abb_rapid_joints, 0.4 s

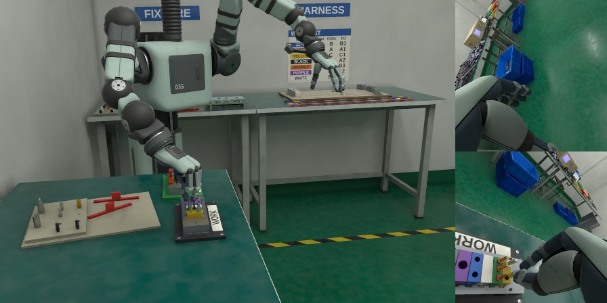R joints 122 20 -22 78 -38 -7 -30, 610 -354 79, 7 4 -100, 93 36 8, 0, tips 12 30 105, 14 46 105, 5 37 58, -8 35 52. L joints 157 -15 -38 121 -40 -6 -5, 481 289 236, 0 0 -100, -100 0 0, 81, tips 13 10 103, 18 -89 104, 3 -89 105, -11 -90 102. Torso joints 686. Base. Camera 1299 -836 416, -73 63 -27, 66 75 -3
T_ROB_R: MoveAbsJ [121.8,20.1,-21.5,78.0,-38.1,-7.1,-30.1], vmax, fine, tool0;
T_ROB_R: g_MoveTo 0.0;
T_ROB_R: Set_thumb [12.4,30.1,104.7];
T_ROB_R: Set_index [13.6,45.7,105.3];
T_ROB_R: Set_middle [5.1,36.9,58.5];
T_ROB_R: Set_ring [-8.2,34.7,51.6];
T_ROB_L: MoveAbsJ [157.1,-14.6,-38.5,120.7,-39.9,-6.3,-5.2], vmax, fine, tool0;
T_ROB_L: g_MoveTo 80.6;
T_ROB_L: Set_thumb [12.6,10.3,103.3];
T_ROB_L: Set_index [17.7,-89.0,104.3];
T_ROB_L: Set_middle [3.4,-89.5,105.3];
T_ROB_L: Set_ring [-10.5,-90.1,102.1];
Set_torso [686.5];
Set_base [0.0,0.0,0.0];

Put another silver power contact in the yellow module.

T_ROB_R: MoveAbsJ [121.1,20.2,-21.3,77.6,-38.1,-6.8,-30.2], vmax, fine, tool0;
T_ROB_R: g_MoveTo 0.2;
T_ROB_R: Set_thumb [13.5,32.1,104.6];
T_ROB_R: Set_index [13.7,44.2,105.0];
T_ROB_R: Set_middle [5.0,36.9,59.6];
T_ROB_R: Set_ring [-8.2,33.6,53.9];
Set_base [0.1,-0.2,0.0];
